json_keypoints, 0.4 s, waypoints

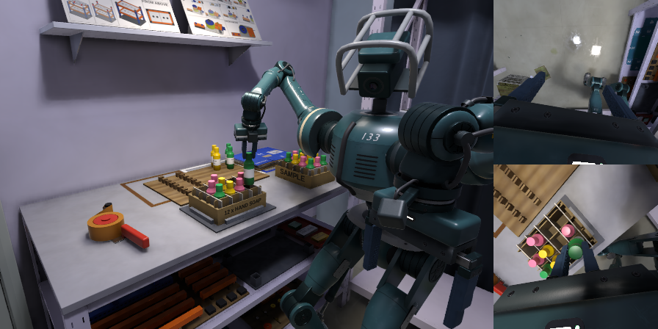R 270 -348 217, -9 -29 -95, -96 27 1, 24. L 426 406 239, 0 0 -100, 0 -100 0, 110. Base. Camera 774 610 512, -44 -85 -29, -89 46 0
{"right": {"points": [281.0, -313.6, 331.2, 291.6, -353.9, 216.5, 249.4, -342.2, 216.9]}, "left": {"points": [425.9, 405.8, 359.3, 426.1, 340.8, 239.3, 425.9, 470.8, 239.3]}, "base": [0.0, 0.0, 0.000]}

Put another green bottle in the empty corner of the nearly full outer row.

{"right": {"points": [280.7, -312.4, 297.6, 289.3, -352.2, 183.0, 250.8, -341.5, 183.3]}, "left": {"points": [426.0, 405.9, 359.3, 426.1, 340.9, 239.3, 426.0, 470.9, 239.3]}, "base": [0.0, 0.1, 0.000]}
